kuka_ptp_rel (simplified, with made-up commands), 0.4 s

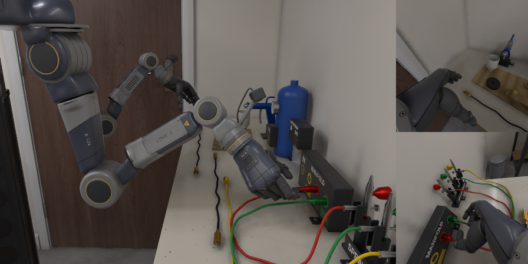R joints 34 19 -8 103 -22 -76 108, 502 -494 881, 80 -13 -59, -35 -89 -28, 17, tips 17 25 106, 17 70 108, 6 44 74, -10 40 66, -21 39 59. L joints 7 27 -1 108 8 -90 35, 550 200 918, 22 -42 -88, -88 -47 0, 96, tips 15 12 123, 21 -106 124, 4 -106 125, -13 -107 122, -28 -104 102. Torso joints 522. Base. Camera 79 -946 1179, 39 87 -29, 91 -41 0

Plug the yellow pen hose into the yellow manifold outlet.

R: PTP_REL {A1 3.06, A2 -5.89, A3 -0.27, A4 7.92, A5 9.74, A6 3.83, A7 -17.95}
SET_base({forward -0.3, left 0.1, turn_left -0.01})
